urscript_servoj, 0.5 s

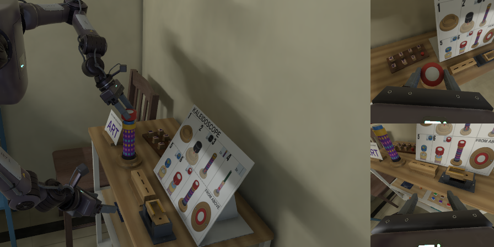R joints 41 89 -113 118 26 4 -127, 349 -271 93, 65 50 -57, 60 -80 0, 76. L joints 88 48 -105 128 -53 -43 -42, 466 92 217, 58 -19 -79, -31 -95 0, 56. Torso joints 827. Base. Camera 321 -1209 818, 24 87 -44, 97 -24 6
servoj([0.7234, 1.5595, -1.9708, 2.0606, 0.4564, 0.0744, -2.2210]) # right
rq_move(80) # right
servoj([1.5341, 0.8455, -1.8376, 2.2260, -0.9185, -0.7460, -0.7328]) # left
rq_move(125) # left
set_torso([0.827])
set_base([0.000, 0.000, 0.0000])

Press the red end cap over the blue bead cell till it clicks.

servoj([0.7268, 1.5707, -1.9678, 2.0711, 0.4479, 0.0739, -2.2218]) # right
servoj([1.4907, 0.8433, -1.8921, 2.1903, -0.8013, -0.7851, -0.8245]) # left
rq_move(148) # left
set_torso([0.823])
